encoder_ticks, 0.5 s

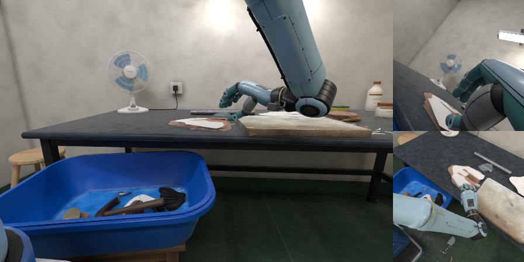R joints 54 20 49 65 -99 -96 44, 803 -338 786, 53 56 -63, 43 46 77, 34, tips 18 30 148, 25 81 149, 5 81 149, -15 82 145, -33 84 130. Camera 155 -288 865, 97 9 -23, 9 -100 -1
2660,2280,2611,2790,919,957,2550,34,18,30,148,25,81,149,5,81,149,-15,82,145,-33,84,130

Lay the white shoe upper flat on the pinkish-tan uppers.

2712,2173,2610,2868,900,990,2580,34,18,29,148,25,81,150,5,81,149,-15,82,144,-32,84,130
